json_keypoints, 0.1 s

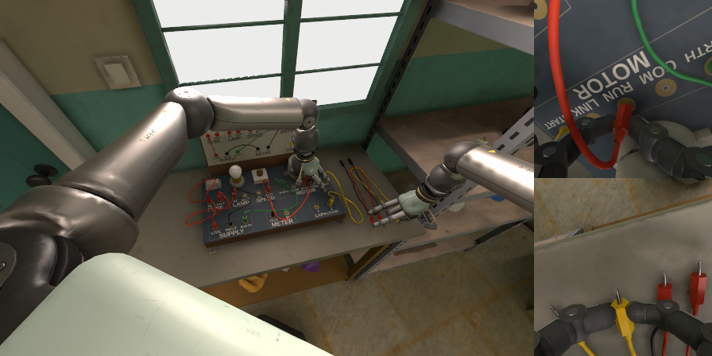R 630 -255 22, -5 12 -99, -42 90 13, 8, tips 0 -15 128, 23 91 138, 0 11 131, -23 90 138. L 647 86 70, 19 -8 -98, 2 100 -8, 5, tips 0 11 143, 23 -78 145, 0 -11 146, -23 -83 144. Base. Head 22 50. Camera 124 28 684, 59 24 -77, 38 -93 0
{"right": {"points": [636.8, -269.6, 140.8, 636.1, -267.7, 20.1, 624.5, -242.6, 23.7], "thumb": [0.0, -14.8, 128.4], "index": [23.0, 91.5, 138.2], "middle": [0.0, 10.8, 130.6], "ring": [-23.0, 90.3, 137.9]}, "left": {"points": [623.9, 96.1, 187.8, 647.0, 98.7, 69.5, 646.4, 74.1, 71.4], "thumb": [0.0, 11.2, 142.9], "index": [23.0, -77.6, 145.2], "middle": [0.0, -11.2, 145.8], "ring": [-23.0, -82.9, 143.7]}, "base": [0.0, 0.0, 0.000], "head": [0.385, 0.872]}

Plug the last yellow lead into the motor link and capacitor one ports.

{"right": {"points": [638.5, -269.9, 144.0, 635.9, -264.4, 23.7, 627.6, -246.4, 26.4], "thumb": [0.0, -13.4, 127.5], "index": [23.0, 95.5, 134.4], "middle": [0.0, 7.9, 129.3], "ring": [-23.0, 91.2, 137.7]}, "left": {"points": [623.2, 96.2, 173.9, 644.9, 96.9, 55.5, 644.4, 76.9, 57.0], "thumb": [0.0, -14.3, 128.8], "index": [23.0, -77.5, 145.2], "middle": [0.0, 29.1, 119.2], "ring": [-23.0, -87.9, 140.2]}, "base": [-0.1, 0.0, 0.000]}
